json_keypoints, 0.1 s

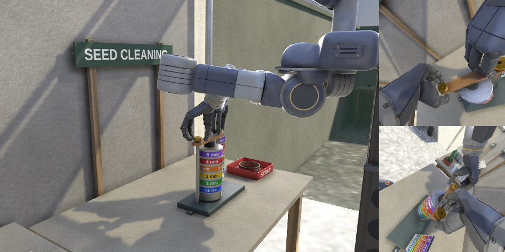R 461 -81 277, 0 0 -100, -14 99 0, 37, tips 15 20 125, 21 73 126, 4 73 125, -13 74 122, -28 76 110. L 464 67 277, 0 -1 -100, -99 -14 1, 38, tips 16 -20 124, 21 -73 125, 4 -73 125, -13 -74 122, -28 -76 110. Base. Camera -139 1008 561, 55 -81 -21, -83 -56 0
{"right": {"points": [461.0, -80.6, 397.3, 464.5, -109.2, 277.3, 456.7, -52.4, 277.3], "thumb": [15.0, 20.4, 124.6], "index": [21.5, 72.6, 125.7], "middle": [3.6, 73.0, 125.5], "ring": [-12.8, 73.8, 121.6], "little": [-27.9, 76.3, 109.7]}, "left": {"points": [464.5, 68.2, 397.1, 435.2, 63.3, 277.2, 492.6, 71.3, 276.9], "thumb": [15.6, -20.1, 124.5], "index": [20.6, -73.2, 125.0], "middle": [3.6, -72.9, 125.4], "ring": [-12.7, -73.9, 121.8], "little": [-27.6, -75.8, 109.7]}, "base": [0.0, 0.0, 0.000]}

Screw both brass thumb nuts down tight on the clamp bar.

{"right": {"points": [461.1, -81.0, 397.3, 473.9, -99.4, 277.3, 448.4, -62.5, 277.3], "thumb": [15.0, 27.2, 124.6], "index": [21.5, 65.7, 125.8], "middle": [3.6, 68.0, 125.5], "ring": [-12.8, 68.9, 121.6], "little": [-27.9, 73.3, 109.7]}, "left": {"points": [465.9, 68.0, 396.4, 445.8, 54.6, 276.5, 484.8, 81.7, 276.3], "thumb": [14.6, -26.0, 124.5], "index": [20.6, -69.3, 125.0], "middle": [3.6, -68.0, 125.4], "ring": [-12.7, -69.0, 121.8], "little": [-27.6, -72.8, 109.7]}, "base": [0.0, -0.1, 0.000]}
